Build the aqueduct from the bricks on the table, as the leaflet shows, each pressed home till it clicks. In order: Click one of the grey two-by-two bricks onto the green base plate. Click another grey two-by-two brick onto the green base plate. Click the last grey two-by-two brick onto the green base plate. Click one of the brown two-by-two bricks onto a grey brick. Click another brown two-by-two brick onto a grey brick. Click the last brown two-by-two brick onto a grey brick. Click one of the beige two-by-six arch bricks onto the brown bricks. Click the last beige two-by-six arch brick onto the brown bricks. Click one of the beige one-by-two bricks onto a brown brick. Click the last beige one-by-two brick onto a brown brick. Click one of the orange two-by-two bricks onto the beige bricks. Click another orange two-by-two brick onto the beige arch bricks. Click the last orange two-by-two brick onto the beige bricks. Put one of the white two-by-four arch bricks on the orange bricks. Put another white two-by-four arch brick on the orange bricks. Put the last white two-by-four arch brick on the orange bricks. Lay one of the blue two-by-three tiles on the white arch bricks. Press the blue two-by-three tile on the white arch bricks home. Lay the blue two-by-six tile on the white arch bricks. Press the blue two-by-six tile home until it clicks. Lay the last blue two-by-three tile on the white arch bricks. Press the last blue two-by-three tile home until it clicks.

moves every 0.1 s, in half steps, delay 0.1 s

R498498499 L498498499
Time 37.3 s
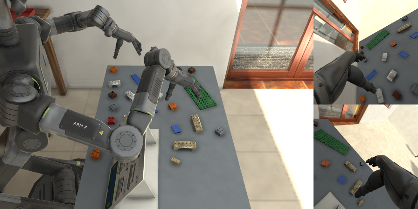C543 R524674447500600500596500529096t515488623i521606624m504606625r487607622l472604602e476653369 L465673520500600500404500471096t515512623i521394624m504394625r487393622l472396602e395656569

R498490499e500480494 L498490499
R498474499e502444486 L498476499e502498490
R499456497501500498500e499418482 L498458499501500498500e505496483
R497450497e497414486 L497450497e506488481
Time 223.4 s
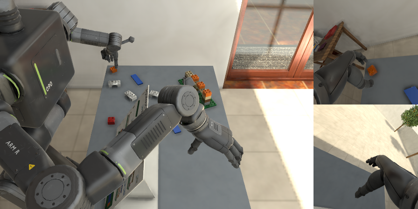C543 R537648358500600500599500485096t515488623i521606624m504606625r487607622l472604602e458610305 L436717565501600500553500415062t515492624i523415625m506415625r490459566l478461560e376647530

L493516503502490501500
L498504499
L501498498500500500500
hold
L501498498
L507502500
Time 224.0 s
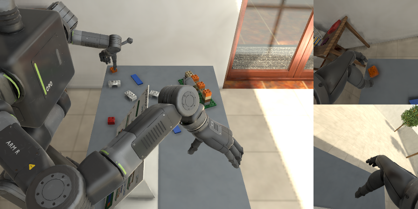C543 R537648358500600500599500485096t515488623i521606624m504606625r487607622l472604602e458610305 L435721566500600500559500419062t515492624i523415625m506415625r490459566l478461560e376649528

L512510501
L510520500
L503526500
L501522498
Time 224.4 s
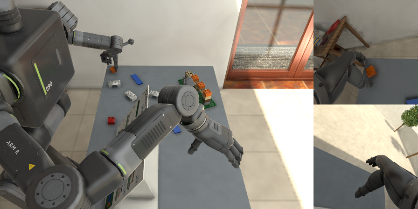C543 R537648358500600500599500485096t515488623i521606624m504606625r487607622l472604602e458610305 L436723567500600500559500419062t515492624i523415625m506415625r490459566l478461560e378651529

L500514497
L500506497
hold
hold
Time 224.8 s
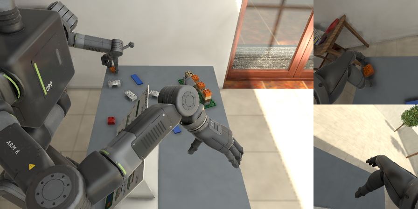C543 R537648358500600500599500485096t515488623i521606624m504606625r487607622l472604602e458610305 L436727567500600500559500419062t515492624i523415625m506415625r490459566l478461560e379653528

L501498498
hold
Lt500493500i500505500m500505500
Lt500488500i500511500m500511500
Lt500487500i500512500m500512500
Lt500489500i500512500m500512500
Lt500491500i500512500m500512500
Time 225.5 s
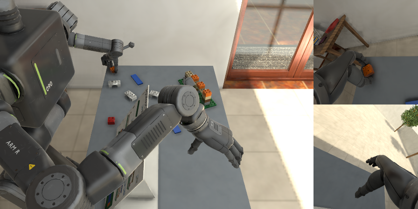C543 R537648358500600500599500485096t515488623i521606624m504606625r487607622l472604602e458610305 L436727567500600500559500419038t515480624i524426626m506427625r490459566l478461560e379653528

Lt500492500i500511500m500510500
Lt500502500i500501500m500501500
Lt501490497i499504498m500503498r500500498l501499499
Lt502477493i499509496m500508495r500500497l501500497
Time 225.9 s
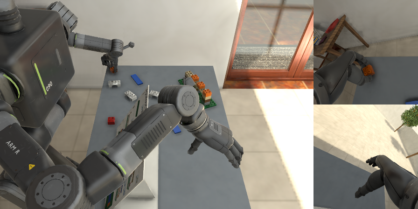C543 R537648358500600500599500485096t515488623i521606624m504606625r487607622l472604602e458610305 L436727567500600500559500419029t515478625i524433626m506433626r490459566l478461560e379653528

Lt503469489i498514495m499513494l501500497
Lt503471490r500500497l501500497
L501500498t503471490i498515496m499514495r500500497
Ll500500498
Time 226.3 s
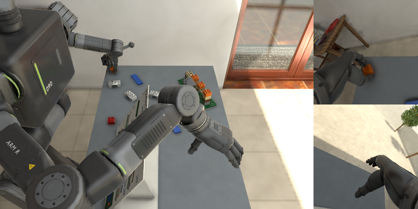C543 R537648358500600500599500485096t515488623i521606624m504606625r487607622l472604602e458610305 L436727567500600500559500419026t515474624i523433625m506433625r490460563l479461556e379653528

Lr500500497l500500498
hold
Lr500499497l500499498
hold
L498484499e497488508
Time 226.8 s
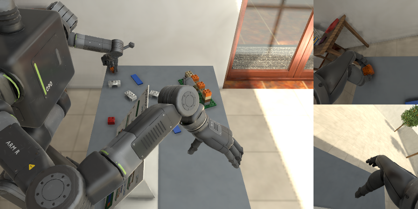C543 R537648357500600500599500485096t515488623i521606624m504606625r487607622l472604602e458610305 L436728567500600501559500419026t515474624i523434625m506434625r490459559l479460553e379653528

L498456499r500499498l500499498
L522440494500512500500
L559444483499530502500
L589458475499544502500r500499499l500499500e539478535
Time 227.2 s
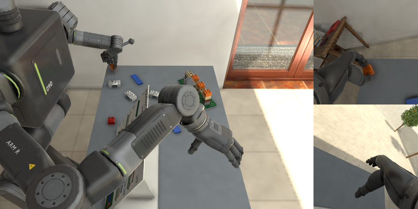C543 R537648358500600500599500485096t515488623i521606624m504606625r487607622l472604602e458610305 L438720566500600501556500417026t515474624i523434625m506434625r490458557l478459551e378649530

L601470472500550500500e550480536
L605476470500550500500e554482534
L605478470500550500500e559484530
L604478472498550499500e561482529
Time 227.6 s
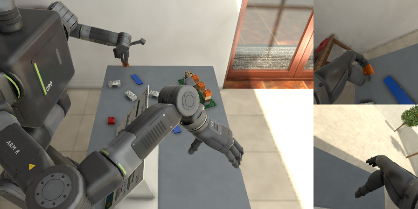C543 R537648358500600500599500485096t515488623i521606624m504606625r487607622l472604602e458610305 L461713561500600500521500402026t515474624i523434625m506434625r490457556l478458551e391644539

L604480472498550499500e562480527
L606480473498550499500e564480524
L606480473501550498500e566478521
L604482472501550498500e567478516
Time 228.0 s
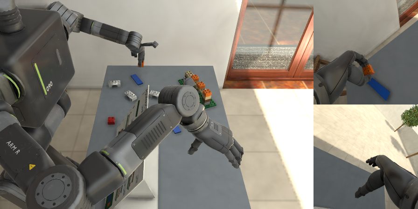C543 R537648357500600500599500485096t515488623i521606624m504606625r487607622l472604602e458610305 L480710556500600500488500401026t515474624i523434625m506434625r490457556l478458551e402641543

L604482472498550499500e567476514
L604482472498550499500
L604482472500550497500
L604482472500550497500
